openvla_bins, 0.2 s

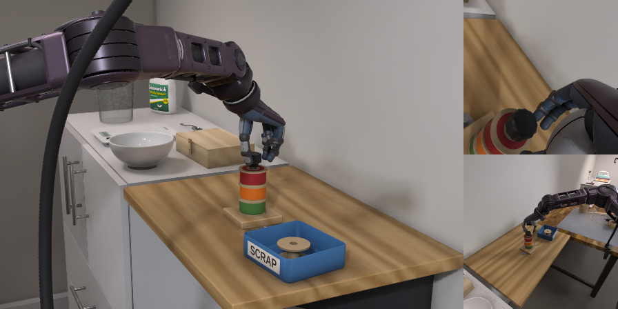R 48 4 1173, 0 96 27, 75 -17 64, 33, tips 13 17 104, 20 63 106, 5 62 105, -9 34 55, -18 33 50. Base. Camera 439, 0 -96 -26

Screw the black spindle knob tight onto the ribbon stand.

130 126 139 128 128 128 100 128 128 128 128 128 128 128 128 128 128 128 128 128 128 128 128 128 128
